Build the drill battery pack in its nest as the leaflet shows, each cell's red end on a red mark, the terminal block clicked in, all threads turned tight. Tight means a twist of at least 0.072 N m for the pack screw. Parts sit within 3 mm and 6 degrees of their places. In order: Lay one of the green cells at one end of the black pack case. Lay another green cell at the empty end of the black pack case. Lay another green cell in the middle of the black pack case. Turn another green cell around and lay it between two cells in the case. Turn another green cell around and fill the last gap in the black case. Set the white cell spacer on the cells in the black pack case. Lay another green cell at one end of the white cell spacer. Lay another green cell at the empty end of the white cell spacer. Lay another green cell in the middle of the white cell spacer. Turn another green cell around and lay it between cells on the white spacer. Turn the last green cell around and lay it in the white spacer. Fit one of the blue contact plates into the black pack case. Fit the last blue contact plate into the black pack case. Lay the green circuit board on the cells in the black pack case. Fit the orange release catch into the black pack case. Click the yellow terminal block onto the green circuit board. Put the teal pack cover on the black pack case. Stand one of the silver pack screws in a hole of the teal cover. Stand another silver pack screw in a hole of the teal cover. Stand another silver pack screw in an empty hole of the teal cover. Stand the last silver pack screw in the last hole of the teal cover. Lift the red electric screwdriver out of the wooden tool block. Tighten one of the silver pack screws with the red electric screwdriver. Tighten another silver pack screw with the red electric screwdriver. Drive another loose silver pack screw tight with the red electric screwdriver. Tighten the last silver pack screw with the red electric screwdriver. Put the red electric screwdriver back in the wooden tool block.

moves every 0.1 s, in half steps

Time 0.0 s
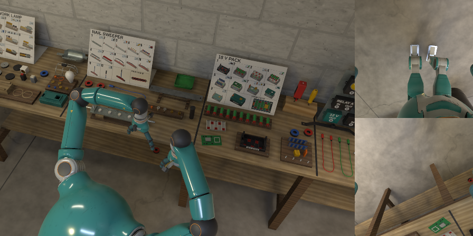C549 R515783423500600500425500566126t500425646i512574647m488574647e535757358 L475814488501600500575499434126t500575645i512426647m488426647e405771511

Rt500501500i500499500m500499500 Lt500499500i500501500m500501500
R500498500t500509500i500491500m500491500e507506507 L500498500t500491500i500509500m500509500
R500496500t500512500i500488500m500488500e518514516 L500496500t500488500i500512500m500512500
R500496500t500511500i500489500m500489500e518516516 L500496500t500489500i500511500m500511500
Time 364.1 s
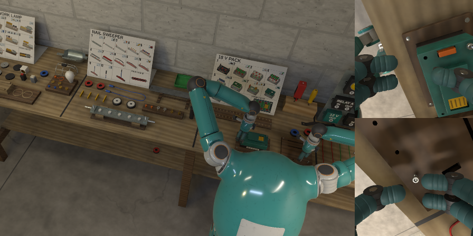C549 R688856498500600500571500570016t500483629i512516631m488516630e750783458 L607842518501600501556499583033t500526629i512476631m488476631e537759525

R440490521500474500500
R426498524500468500500
R418500527500464500500e450510593
R418502527500462500500
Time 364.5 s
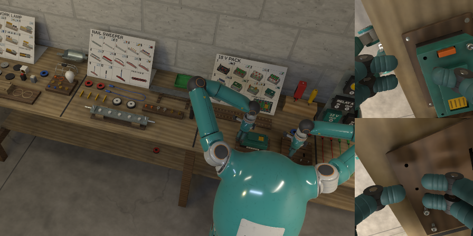C549 R672855504500600500552500585016t500483629i512516631m488516630e742786475 L607842518501600501556499583033t500526629i512476631m488476631e537759525

R418502527500462500500
R420500527501464501500
R430502523501470501500
R446502518501476501500
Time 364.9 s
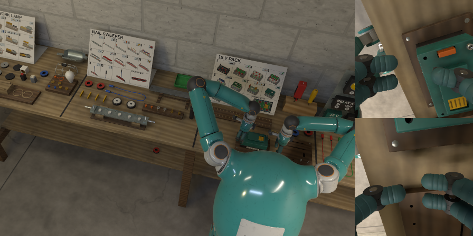C549 R656856509500600500529500596016t500483629i512516631m488516630e729789491 L607842518501600501556499583033t500526629i512476631m488476631e537759525

R462500511500486500500
R475500507
R482500505
R483500504
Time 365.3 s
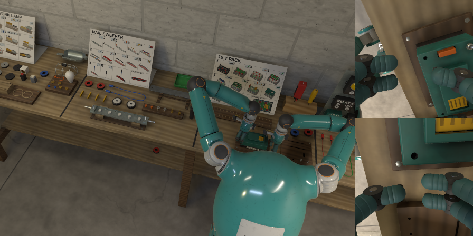C549 R650856511500600500525500597016t500483629i512516631m488516630e723790496 L607842518501600501556499583033t500526629i512476631m488476631e537759525

Re492494506
R496500502
hold
hold
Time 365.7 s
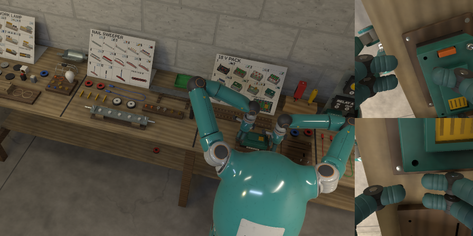C549 R649856511500600500525500597016t500483629i512516631m488516630e722789497 L607842518501600501556499583033t500526629i512476631m488476631e537759526

R506500511500492500500
R510500525500486500500
R514500540500478500500
R516500553500472500500
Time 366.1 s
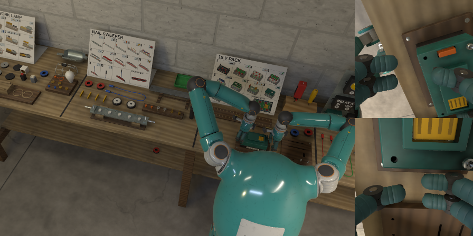C549 R652856517500600500513500599016t500483629i512516631m488516630e722789497 L607842518501600501556499583033t500526629i512476631m488476631e537759525

R518500557501468501500
R518502557501466501500
R512502549500472500500
R503500538500480500500
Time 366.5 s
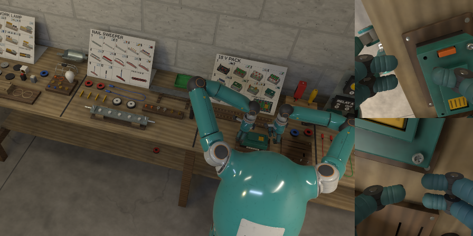C549 R655856529499600500491500600016t500483629i512516631m488516630e722791497 L607842518501600501556499583033t500526629i512476631m488476631e537759525

R490500523501488499500
R476500511
R476500500500500500500
R484500496
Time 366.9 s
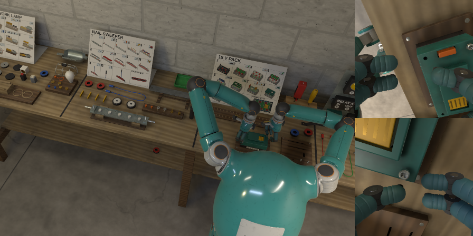C549 R651856531500600500487500599016t500483629i512516631m488516630e718791500 L607842518501600501556499583033t500526629i512476631m488476631e537759526

R491500498
hold
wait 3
R501500499
R500500497
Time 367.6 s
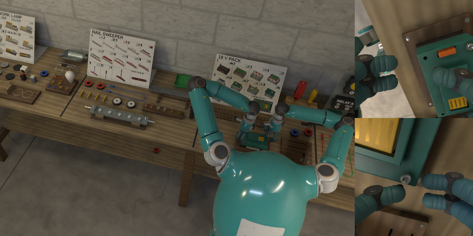C549 R650856530500600500488500599016t500483629i512516631m488516630e718791500 L607842518501600501556499583033t500526629i512476631m488476631e537759526

hold
R500500497
R500500497
hold
R499500499
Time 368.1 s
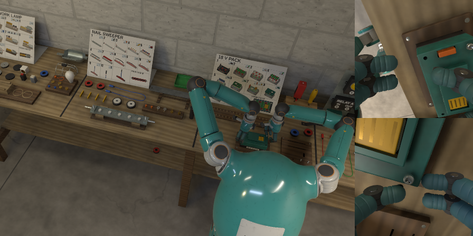C549 R650856530500600500488500599016t500483629i512516631m488516630e718791500 L607842518501600501556499583033t500526629i512476631m488476631e537759525

hold
hold
hold
hold
R501500499
hold
hold
hold
hold
R499500499
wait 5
R501500499
hold
hold
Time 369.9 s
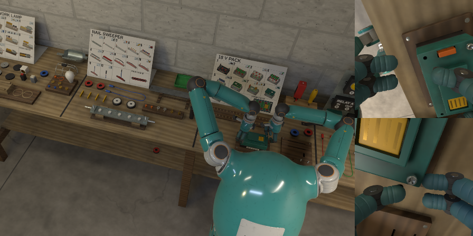C549 R650856529500600500488500599016t500483629i512516631m488516630e718791500 L607842518501600501556499583033t500526629i512476631m488476631e537759526

hold
R509500505
R519500509
R528500504
R534500496e526490481
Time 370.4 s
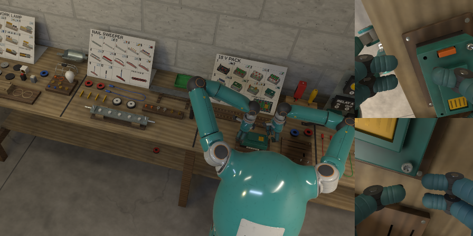C549 R653856530500600500488500599016t500483629i512516631m488516630e721791498 L607842518501600501556499583033t500526629i512476631m488476631e537759525

R533500484500508500500
R533502473500520500500
R552504453500538500500
R574504432500554500500
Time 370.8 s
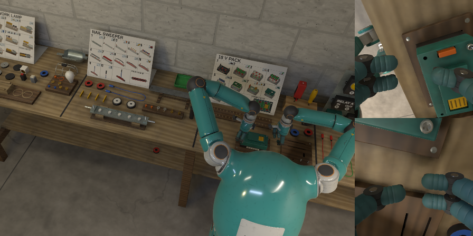C549 R662856524500600500503500600016t500483629i512516631m488516630e729790491 L607842518501600501556499583033t500526629i512476631m488476631e537759525

R590506417500566500500
R595508411499572499500
R590506414497568500500e568478388
R582506423499562501500e556474386
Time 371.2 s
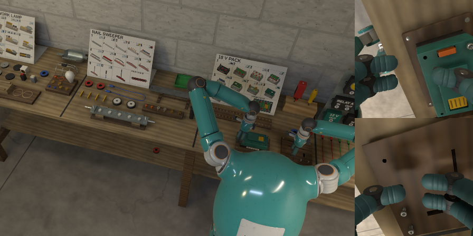C549 R682858505500600501551500586016t500483629i512516631m488516630e746787469 L607842518501600501556499583033t500526629i512476631m488476631e537759525

R560504444500546500500 Le501496499
R537504466499528499500
R518498487499514499500
hold
